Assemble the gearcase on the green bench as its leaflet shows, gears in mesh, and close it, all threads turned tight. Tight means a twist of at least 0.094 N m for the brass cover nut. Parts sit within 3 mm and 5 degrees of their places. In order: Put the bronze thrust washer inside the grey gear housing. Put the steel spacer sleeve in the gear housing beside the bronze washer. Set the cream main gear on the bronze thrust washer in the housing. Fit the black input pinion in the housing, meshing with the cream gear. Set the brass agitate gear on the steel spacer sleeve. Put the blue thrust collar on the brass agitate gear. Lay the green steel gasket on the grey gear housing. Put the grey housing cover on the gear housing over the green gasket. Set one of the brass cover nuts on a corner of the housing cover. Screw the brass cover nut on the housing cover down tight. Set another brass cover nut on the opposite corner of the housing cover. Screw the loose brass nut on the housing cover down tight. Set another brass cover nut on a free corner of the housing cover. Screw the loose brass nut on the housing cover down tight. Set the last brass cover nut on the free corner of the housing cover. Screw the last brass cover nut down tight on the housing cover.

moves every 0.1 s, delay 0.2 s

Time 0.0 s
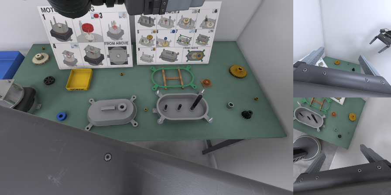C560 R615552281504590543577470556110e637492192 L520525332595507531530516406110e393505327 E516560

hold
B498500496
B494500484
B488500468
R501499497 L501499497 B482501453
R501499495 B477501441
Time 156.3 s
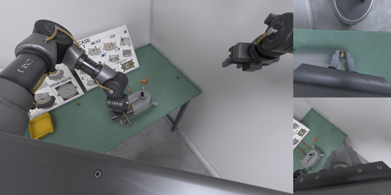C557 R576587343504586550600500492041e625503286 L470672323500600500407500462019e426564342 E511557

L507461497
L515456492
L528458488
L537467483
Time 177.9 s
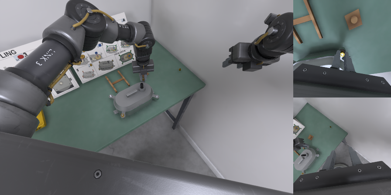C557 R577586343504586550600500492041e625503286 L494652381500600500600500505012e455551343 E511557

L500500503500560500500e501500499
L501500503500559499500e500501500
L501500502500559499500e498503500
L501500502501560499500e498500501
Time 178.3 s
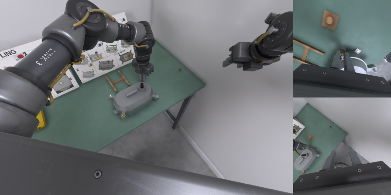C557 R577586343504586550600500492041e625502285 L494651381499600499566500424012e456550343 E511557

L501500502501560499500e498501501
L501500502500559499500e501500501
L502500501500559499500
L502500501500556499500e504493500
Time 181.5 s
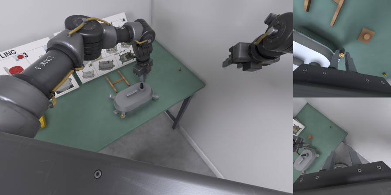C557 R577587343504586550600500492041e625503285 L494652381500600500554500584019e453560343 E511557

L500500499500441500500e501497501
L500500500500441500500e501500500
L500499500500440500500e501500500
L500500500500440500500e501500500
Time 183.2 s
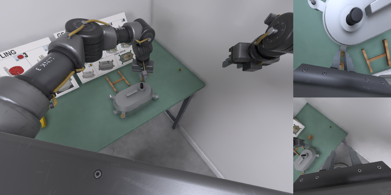C557 R577587343504586550600500492041e625503286 L494652381500600500400500510012e453562342 E511557

L500500500500543500500
L500500500500556500500e502487501
L500500500500559500500
L499500500500559500500
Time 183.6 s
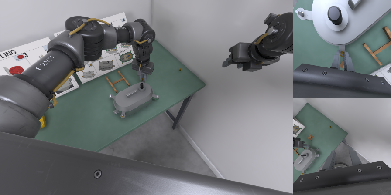C557 R577587343504586550600500492041e625503286 L494652381500600500416500554012e454560343 E511557

L499500500500560500500
L499500500500560500500
L499500500500560500500
L499500501500559500500
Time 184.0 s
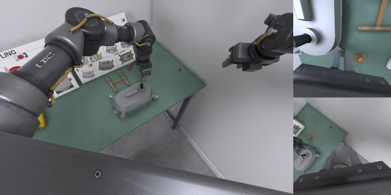C557 R577587343504586550600500492041e625503286 L494652381500600500471500596012e454556343 E511557

L499500501500559500500e503495500
L499500501500560500500e501500500
L499500502501559500500
L499500502501559500500e500498500
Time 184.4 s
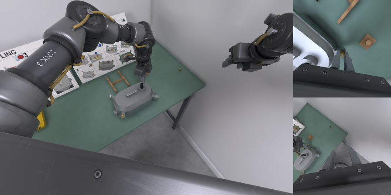C557 R577587343504586550600500492041e625503286 L494652381500600499549500587012e456552343 E511557

L499500502501559500500e499500500
L499500502501559500500e499500501
L499500502501560500500e499500501
L500500503501560500500e499501499
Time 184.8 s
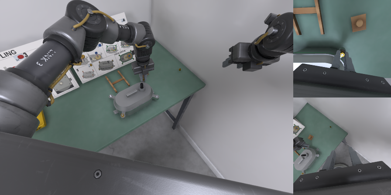C557 R577587343504586550600500492041e625503286 L494652381500600500599500515012e456552343 E511557

L500500503500559499500e499503500
L500500503500559499500
L501500502501559499500e498497500
L501500502501560499500e497500500
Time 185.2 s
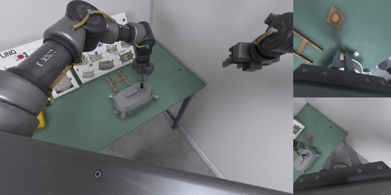C557 R577586343504586550600500492041e625503286 L494652381500600499579500439012e456552343 E511557

L501500502501559499500e497503501
L501500502500560499500e500501500
L501500501500559499500e499502501
L501500501500560499500
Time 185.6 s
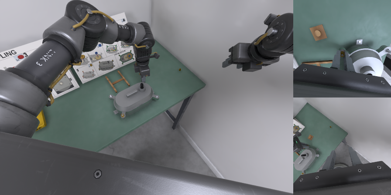C557 R577587343504586550600500492041e625504286 L494653381500600500521500402012e455552343 E511557

L501500501500556500500
L501500501500538500500
hold
L501500500
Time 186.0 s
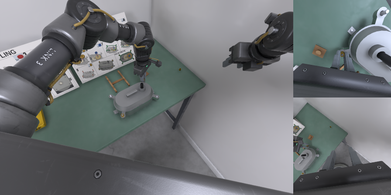C557 R577586343504586550600500492041e625503285 L494652381500600500447500415012e456550343 E511557

hold
hold
L501500500500500500510
L501500500500500500507
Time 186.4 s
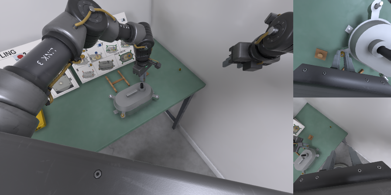C557 R577586343504586550600500492041e625503285 L494652381500600500441500419012e457549343 E511557

hold
hold
L500500500500488500500
L500500500500466500500
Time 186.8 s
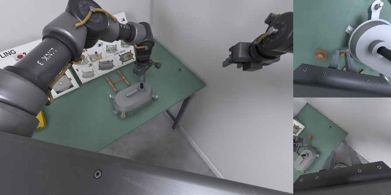C557 R577586343504586550600500492041e625503285 L494652381500600500441500419019e457549343 E511557

L500500500500449500500
L499500500500441500500
L499500500501440500500
L500500500501440500500
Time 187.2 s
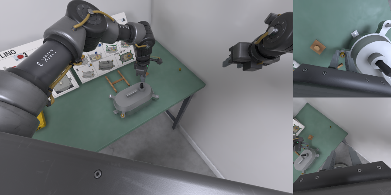C557 R577586343504586550600500492041e625503285 L494652381500600500485500401019e456552343 E511557

L500500500500441500500
L500500500500441500500
L499500500500441500500
L500500500500441500500e499508499
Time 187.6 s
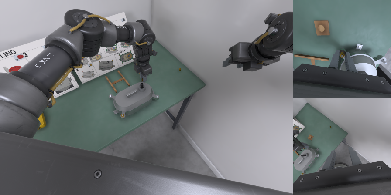C557 R577586343504586550600500492041e625503285 L494652381500600500561500421019e454557343 E511557

L500500500500440500500e500503499
L500499499500440500500e501500501
L500500499500440500500e501501501
L500500500500441500500e501500500
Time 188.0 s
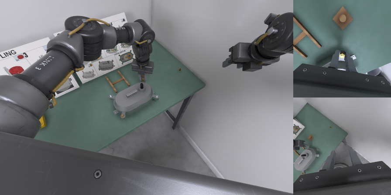C557 R577587343504586550600500492041e625503285 L494652381500600500600500499019e453561342 E511557

L500500500500441500500e503499501
L500500500500440500500e501499500
L500499500500440500500e500500500
L500500500500440500500e501500500
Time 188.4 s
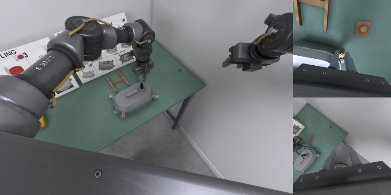C557 R577587343504586550600500492041e625503286 L494652381500600500577500564019e453561342 E511557

L500500500500440500500e501499500
L500500500500440500500e503499501
L500499499499440500500e500500499
L500499499499441500500e500500499
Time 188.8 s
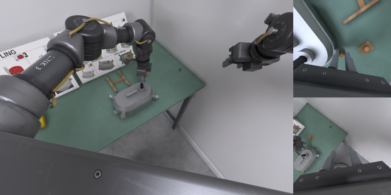C557 R577586343504586550600500492041e625503285 L494652381500600500507500600019e453560342 E511557

L500500500500440500500e499501499
L499500500500440500500e498502500
L500500500500440500500e500501500
L500500500500441500500
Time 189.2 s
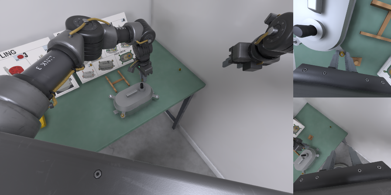C557 R577587343504586550600500492041e625503285 L494652381500600500433500574019e454560342 E511557

L501500500500452500500
L499500499500473500500
hold
hold
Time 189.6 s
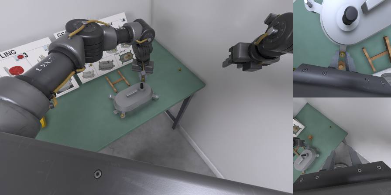C557 R577587343504586550600500492041e625503286 L494652381500600500401500513019e453562342 E511557

L500500500
hold
L500500500500501500481
L500500500
L500500500500500500500
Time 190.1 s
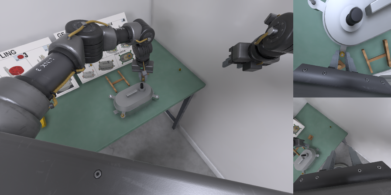C557 R577587343504586550600500492041e625503286 L494652381500600500400500510019e453563342 E511557

hold
L500500500500503500500
L500500500500522500500
L500500500500543500500e501489501
L500500500500557500500
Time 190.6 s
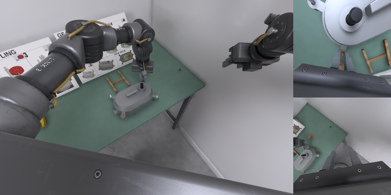C557 R577587343504586550600500492041e625503286 L494652381500600500401500511012e453563342 E511557

L500500500500560500500
L499500500500560500500
L499500500500560500500
L499500500500559500500e504485500
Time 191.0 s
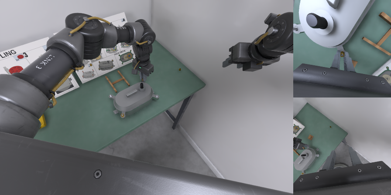C557 R577586343504586550600500492041e625503286 L494652381500600500436500577012e454558343 E511557

L499500501500559500500
L499500501500559500500
L499499501501560500500e500493500
L499499501501559500500e498499501
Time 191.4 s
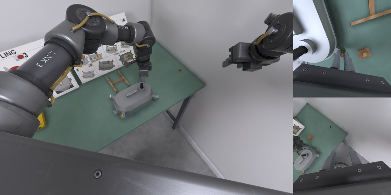C557 R577587343504586550600500492041e625503286 L494652381500600499501501600012e455554343 E511557

L499499502501560500500e498500500
L499499502500560500500e501499499
L499499502500559500500e501499499
L499499502501559500500e497501500
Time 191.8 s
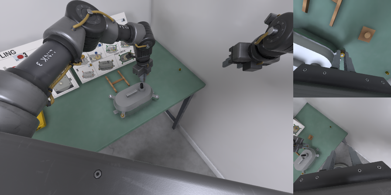C557 R577587343504586550600500492041e625503285 L494652381500600500573500568012e456552343 E511557

L500499502501560499500
L500499502500559499500e499500500
L500499502500560499500e499501500
L500499502501559500500e498501500
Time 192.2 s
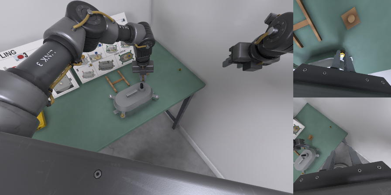C557 R577587343504586550600500492041e625503286 L494653381500600500600500495012e456552343 E511557

L500499502501559500500e499499500
L501499502501560499500e498500501
L501499502500560499500e500500500
L501499502500560499500e500498499
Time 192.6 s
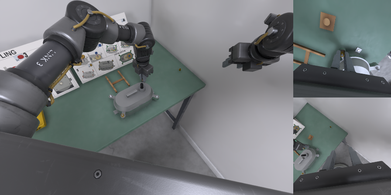C557 R577587343504586550600500492041e625503286 L494653381500600500566500425012e456552343 E511557

L501499501500559499500e500498500
L501499501500560499500e499498499
L501499501500556499500
L501499501500538500500
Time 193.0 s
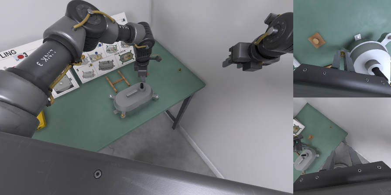C557 R577586343504586550600500492041e625503286 L494653381500600500491500400012e456552343 E511557

hold
hold
hold
L501499500501500500510
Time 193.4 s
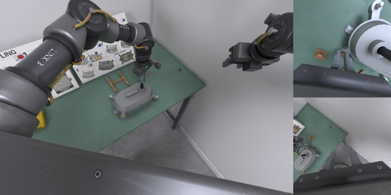C557 R577587343504586550600500492041e625503286 L494653381500600500441500419012e457550343 E511557

L501499500501500500507
hold
hold
L500500500500487500500
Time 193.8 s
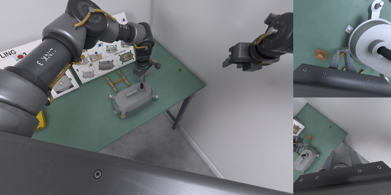C557 R577587343504586550600500492041e625503285 L494652381500600500441500419022e456550343 E511557

L500500500500466500500
L499500500500449500500
L499500500500442500500
L499500500500440500500
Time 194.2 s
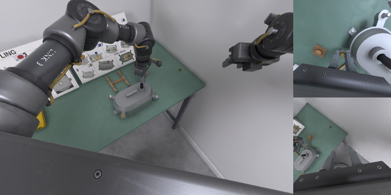C557 R577587343504586550600500492041e625503286 L494652381500600500475500403019e455552343 E511557

L500500500500440500500
L500500499500440500500
L500500500500441500500
L500500500500441500500
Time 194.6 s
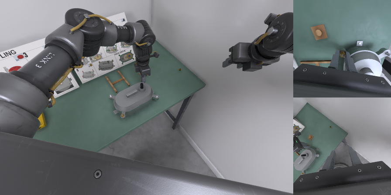C557 R577587343504586550600500492041e625503285 L494652381500600500544500410019e454557343 E511557

L500500500500441500500e499507499
L500500499500440500500e499502500
L500500500500441500500e500499500
L500500500500440500500e502499501
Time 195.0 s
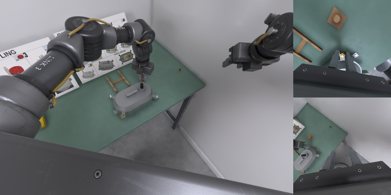C557 R577587343504586550600500492041e625503285 L494652381500600500595500469019e453561342 E511557

L500499500500440500500e501499501
L500499500500440500500e501499501
L500500500500441500500e502499501
L500500500500440500500e501500500
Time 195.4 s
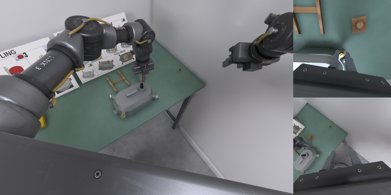C557 R577586343504586550600500492041e625503285 L494652381500600500588500547019e453560343 E511557

L500500499500441500500e501501501
L500500499500441500500e501500501
L500500500500441500500e502499501
L500499500500440500500
